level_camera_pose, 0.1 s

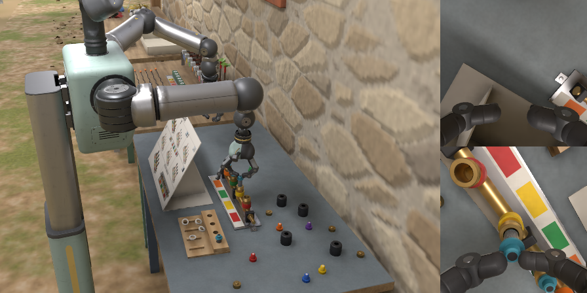R 71 886 1502, -5 100 -3, -97 -4 26, 9, tips 0 -15 129, 23 78 145, 0 12 130, -23 78 145. L -42 807 1845, 0 100 0, 70 0 -71, 21, tips 0 21 129, 23 -102 130, 0 -18 131, -23 -102 130. Base. Camera 1006, 0 45 89, 100 0 0
R518722626495600497403496526009t500500500i500500500m500500500r500500500 L489702711500600500570500429021t500500500i500500500m500500500r500500500 B500500500

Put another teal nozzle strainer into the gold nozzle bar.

R518725626495600497403496526000t500505497m500492496
